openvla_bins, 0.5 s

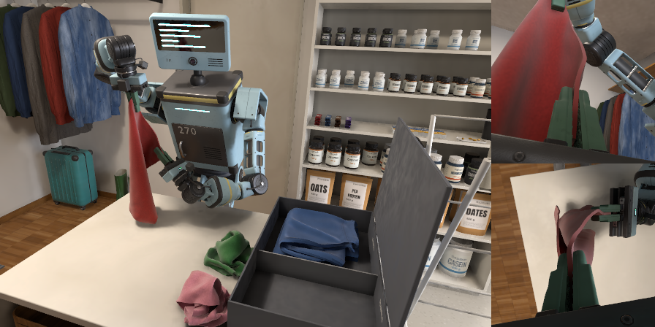R -391 -196 1140, 5 85 52, 98 6 -21, 3. L -331 -50 1219, -64 -77 1, 40 -32 86, 4. Base. Camera 1467, 4 -94 -35

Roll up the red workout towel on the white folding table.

121 133 124 148 176 135 0 133 128 116 122 131 116 15 128 128 128
